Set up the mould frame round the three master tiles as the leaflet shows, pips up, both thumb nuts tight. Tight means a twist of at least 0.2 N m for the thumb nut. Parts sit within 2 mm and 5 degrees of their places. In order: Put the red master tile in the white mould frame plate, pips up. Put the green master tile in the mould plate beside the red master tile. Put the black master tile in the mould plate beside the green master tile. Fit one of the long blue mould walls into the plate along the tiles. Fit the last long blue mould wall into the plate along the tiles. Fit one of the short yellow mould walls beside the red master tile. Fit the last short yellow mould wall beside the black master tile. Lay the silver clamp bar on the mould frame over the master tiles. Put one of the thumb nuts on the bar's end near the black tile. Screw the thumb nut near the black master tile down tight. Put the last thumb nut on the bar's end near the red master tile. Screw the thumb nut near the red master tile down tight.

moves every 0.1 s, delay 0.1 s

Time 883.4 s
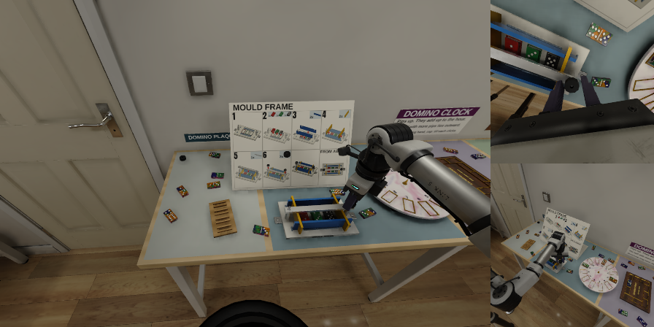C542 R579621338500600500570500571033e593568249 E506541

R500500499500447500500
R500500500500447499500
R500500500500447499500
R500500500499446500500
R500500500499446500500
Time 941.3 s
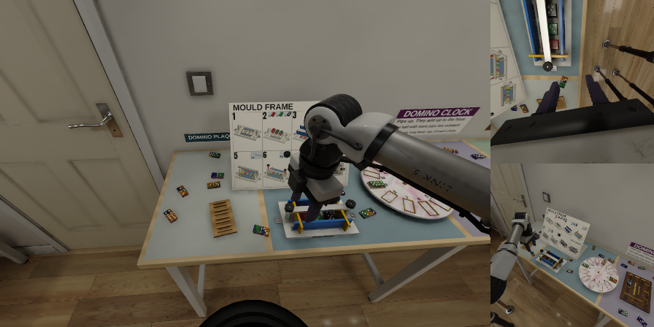C542 R534597317500600500531500405050e587548244 E506541

hold
hold
hold
hold
hold
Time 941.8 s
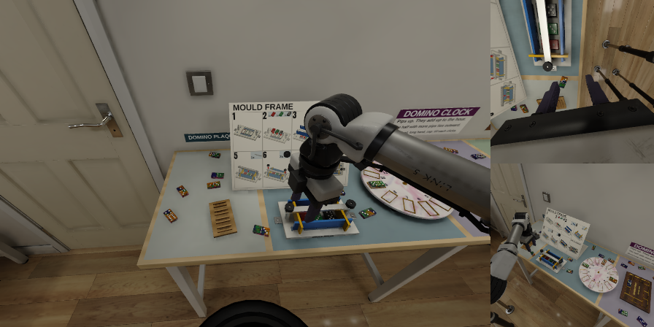C542 R534597317500600500531500405050e587548244 E506541

hold
hold
hold
hold
hold
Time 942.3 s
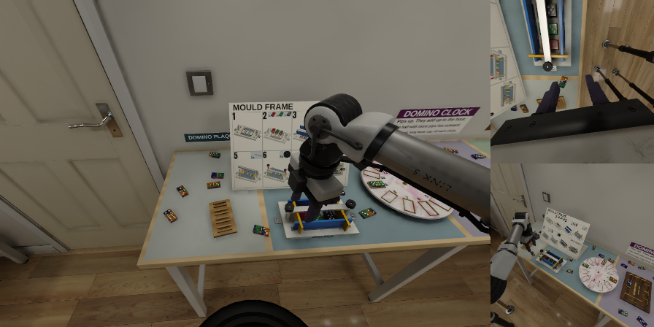C542 R534597317500600500531500405050e587548244 E506541

done
